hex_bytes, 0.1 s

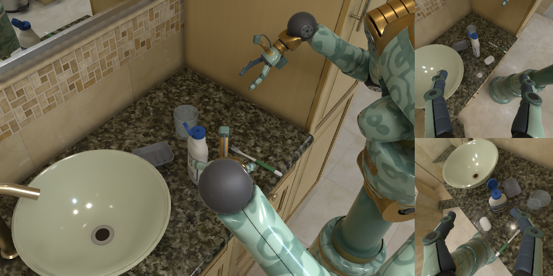R 116 609 752, -68 67 -30, -20 22 95, 68, tips 0 -41 97, 0 38 98. L 41 512 410, 4 67 74, 100 1 -6, 83, tips 0 50 96, 0 -49 97. Camera 980, 2 74 67, 100 -3 0

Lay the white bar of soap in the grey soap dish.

7647AC88A8367BE74B1D6800800800800800800800800800800800800000800800800800800800
